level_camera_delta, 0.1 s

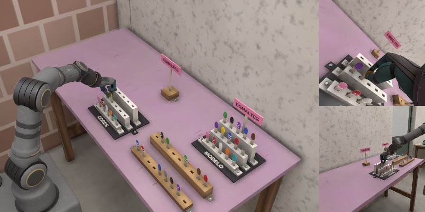R -207 941 1161, 9 99 8, 86 -12 50, 0, tips 13 31 104, 14 45 106, 5 38 54. Base. Camera 1046, 0 66 75, 100 0 0

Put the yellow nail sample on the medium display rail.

R500498499500500500501t500502499i500498499m500500500 B500500500
